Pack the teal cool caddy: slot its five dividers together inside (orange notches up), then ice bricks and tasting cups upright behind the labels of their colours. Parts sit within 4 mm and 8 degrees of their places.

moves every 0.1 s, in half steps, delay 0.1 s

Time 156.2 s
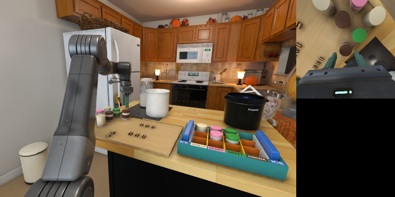C512 R465561468500600500464500593057e450487377

hold
hold
hold
R502498497
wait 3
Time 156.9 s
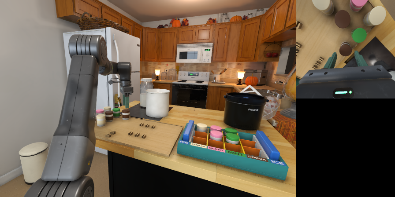C512 R465561468500600500464500593057e450487377

R500506497
R500516497
R500530497
R500538497
R500532497
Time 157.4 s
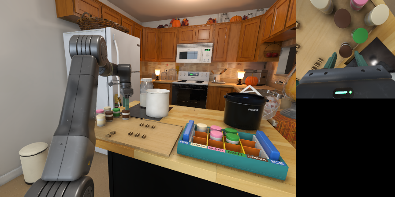C512 R465565467500600500464500593057e450487378

R500522497
hold
hold
R500498497500500500486
